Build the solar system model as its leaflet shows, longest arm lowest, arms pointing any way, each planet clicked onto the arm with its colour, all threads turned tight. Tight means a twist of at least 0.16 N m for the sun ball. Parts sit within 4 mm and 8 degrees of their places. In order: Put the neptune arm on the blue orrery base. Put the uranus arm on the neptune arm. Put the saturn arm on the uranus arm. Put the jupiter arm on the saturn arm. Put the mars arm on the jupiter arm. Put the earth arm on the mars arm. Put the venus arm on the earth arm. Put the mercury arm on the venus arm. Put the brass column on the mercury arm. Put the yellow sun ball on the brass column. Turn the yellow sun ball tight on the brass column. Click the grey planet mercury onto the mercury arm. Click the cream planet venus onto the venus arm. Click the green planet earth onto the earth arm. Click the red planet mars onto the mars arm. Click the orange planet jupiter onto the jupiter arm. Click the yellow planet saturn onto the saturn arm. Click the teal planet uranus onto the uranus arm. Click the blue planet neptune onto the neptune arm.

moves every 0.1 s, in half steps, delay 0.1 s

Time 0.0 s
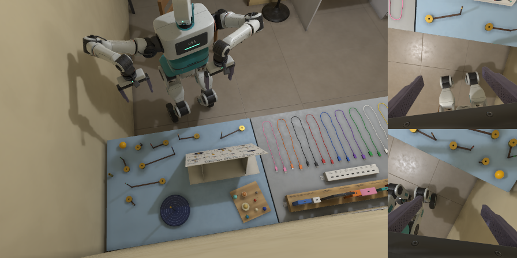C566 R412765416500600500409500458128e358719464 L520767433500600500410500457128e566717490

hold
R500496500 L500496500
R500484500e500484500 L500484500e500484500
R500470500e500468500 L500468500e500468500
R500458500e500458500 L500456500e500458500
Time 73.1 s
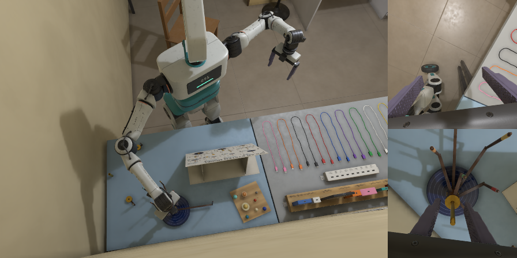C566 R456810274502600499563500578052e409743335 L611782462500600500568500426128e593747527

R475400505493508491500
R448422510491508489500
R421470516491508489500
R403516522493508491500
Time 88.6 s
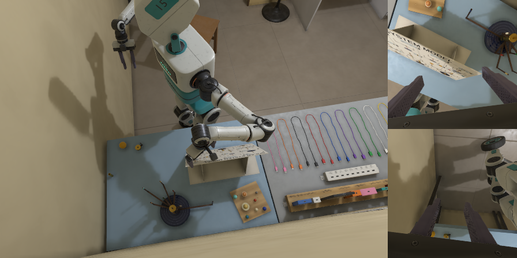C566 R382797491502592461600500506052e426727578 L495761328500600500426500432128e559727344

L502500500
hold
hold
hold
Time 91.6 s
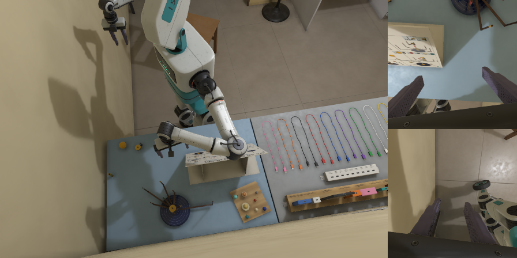C566 R371774522500600499600500505052e420726576 L455787344501600500404501471128e523735324

R499500503 L408560538500530500500e398528485
L406560539499530503500
L406560539499530503500
L407560536499530503500
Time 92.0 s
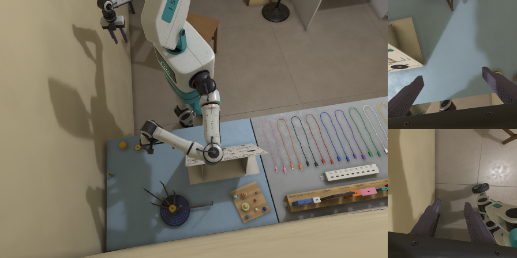C566 R371773522500600500600500505052e419726576 L434801353501600501400501494128e499742323

L407562536499530503500
L408560535499530503500
L408560535499530503500
L407560536498530501500
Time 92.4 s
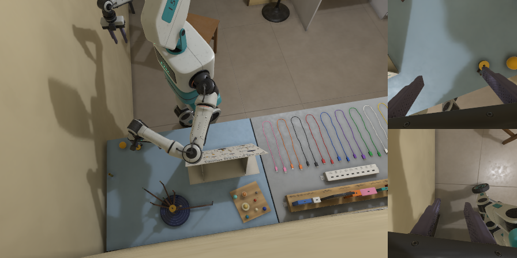C566 R371774522500600500600500505052e419726576 L414814361501600501401501517128e478750329

L407562536498530501500
L413564532499530503460
L444562519499524503460
L475554506499518503460
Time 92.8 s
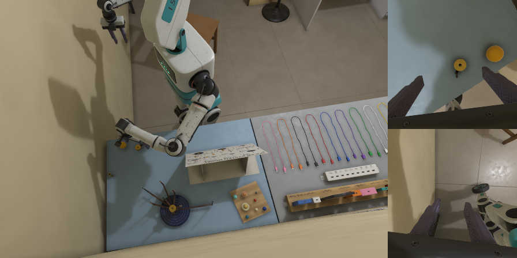C566 R371774522500600500600500505052e419726576 L395828369501600500408501539128e462755340

L492532498
L498510497499502503460
L501500497500500500460
L502500499500500500500
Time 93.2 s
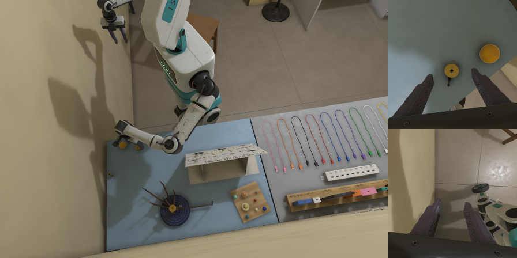C566 R371774522500600500600500505052e419726576 L393834370500600500410500544065e462757341

hold
hold
L501528497
L500554496
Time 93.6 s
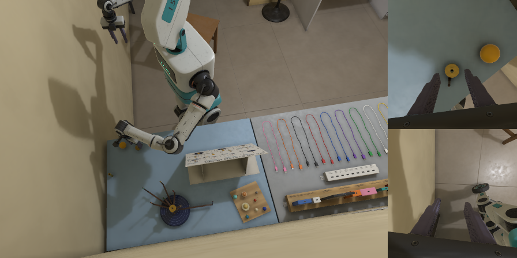C566 R371774522500600500600500505052e419726576 L393835369500600500410500544054e462758341

L499554498
L497536499
L500520500
hold
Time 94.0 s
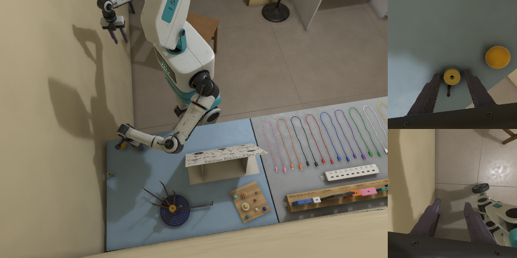C566 R371774522500600500600500505052e419726576 L393845369500600500410500544054e462762343

hold
L500498500500500500460
L500498500500500500460
L500500500500500500460
hold
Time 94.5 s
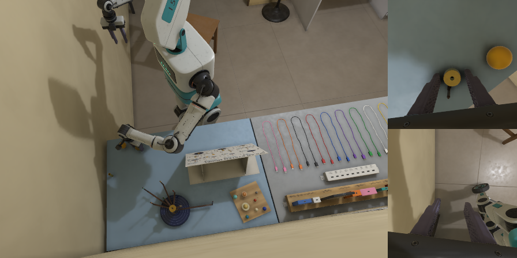C566 R371774522500600500600500505052e419726576 L393845369500600500410500544050e462762343

L500500500500500500460
L500500500500500500467
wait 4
L500466500500494500500
L502430499500484500500
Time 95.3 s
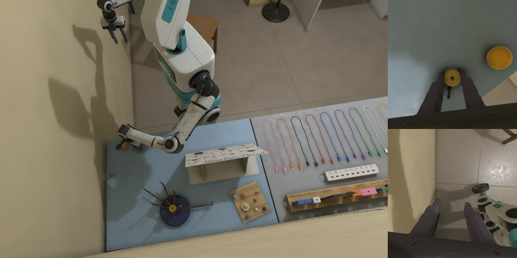C566 R371774522500600500600500505052e419726576 L393845369500600500410500544033e462761342

L502406496500464500500
L507400488500444500500
L525414465502436499500
L543436441502434499500
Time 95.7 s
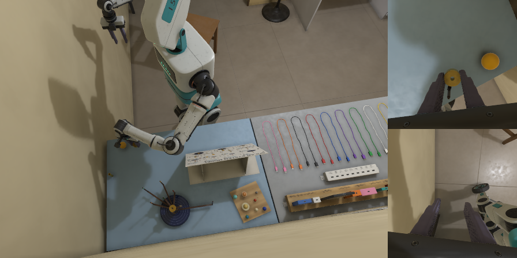C566 R371774522500600500600500505052e419726576 L395824367499600500401499513033e465753336

L555454422502434499500
L561464414499434498500
L566466410499434498500
L566466410500434500500
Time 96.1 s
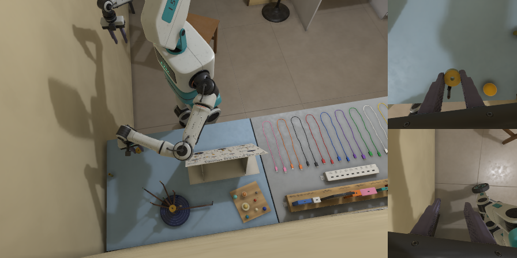C566 R371774522500600500600500505052e419726576 L407814349500600500407500462033e482749327

L565468409502434499500
L565468409501434497500
L565466409499434498500
L563466410500434500500
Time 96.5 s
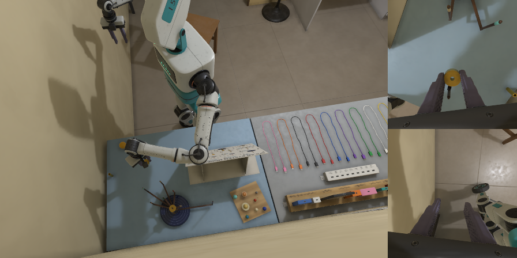C566 R371774522500600500600500505052e419726576 L422807329500600500438500421033e498744323

L564466411500434500500
L566466410499434498500
L565466409499434498500
L565466409499434498500
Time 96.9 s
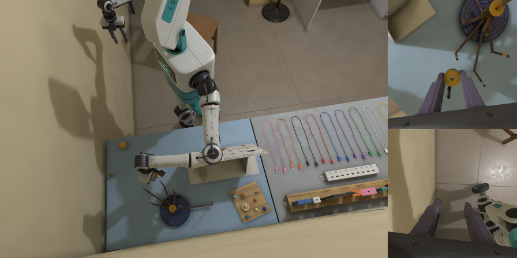C566 R371774522500600500600500505052e419726576 L436799309500600501485501401033e511740323

L563464410497434499500
L563466410497434499500
L564470411499436498500
L559476417500438500500
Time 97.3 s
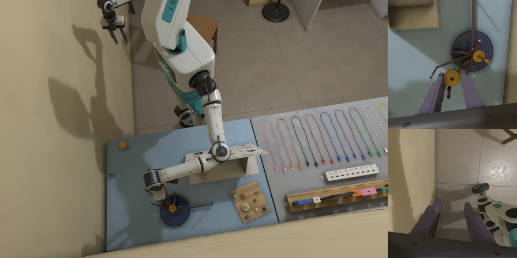C566 R371774522500600500600500505052e419726576 L451792288500600501536500407033e516736323

L539504446497448499500
L517530478497462499500
L504526495499480498500
hold
